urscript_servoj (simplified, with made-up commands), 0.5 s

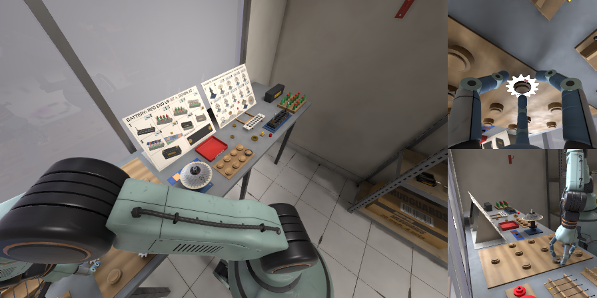R joints -45 45 81 -22 53 56, 426 378 29, 12 -18 -98, 99 6 11, 53, tips 0 -34 146, 30 17 147, -30 17 147. Torso joints 280. Base. Camera 22 149 673, 42 -52 -74, -77 -63 0
servoj([-0.7923, 0.7908, 1.4196, -0.3837, 0.9184, 0.9832])
rq_move(161)
set_thumb([0.000, -0.034, 0.146])
set_index([0.030, 0.017, 0.147])
set_middle([-0.030, 0.017, 0.147])
set_torso([0.280])
set_base([0.000, 0.000, 0.0000])

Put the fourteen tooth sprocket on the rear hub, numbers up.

servoj([-0.7807, 0.7859, 1.4278, -0.3846, 0.9117, 0.9736])
rq_move(160)
set_thumb([0.000, -0.035, 0.146])
set_base([0.000, 0.000, -0.0001])
